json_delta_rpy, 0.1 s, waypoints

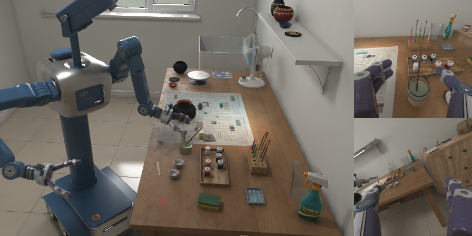R 581 -314 174, 67 73 -14, 63 -66 -40, 126, tips 0 -75 146, 12 74 147, -12 74 147. L 559 330 160, 74 56 -36, 60 -80 -3, 90, tips 0 56 146, 12 -51 147, -12 -50 146. Camera 1598 -669 1028, -65 58 -50, 66 75 1

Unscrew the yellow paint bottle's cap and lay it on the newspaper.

{"right": {"position": {"x": 0.3, "y": 1.3, "z": -0.3}, "rotation": {"roll": -0.2, "pitch": 0.0, "yaw": -0.1}}, "left": {"position": {"x": -17.0, "y": 28.6, "z": 16.1}, "rotation": {"roll": 0.1, "pitch": 1.5, "yaw": 3.5}, "grip": 0.58, "thumb": {"thumb_x": 0.0, "thumb_y": -7.0, "thumb_z": 0.0}, "index": {"index_x": 0.0, "index_y": 12.0, "index_z": 0.0}, "middle": {"middle_x": 0.0, "middle_y": 12.0, "middle_z": 0.0}}}
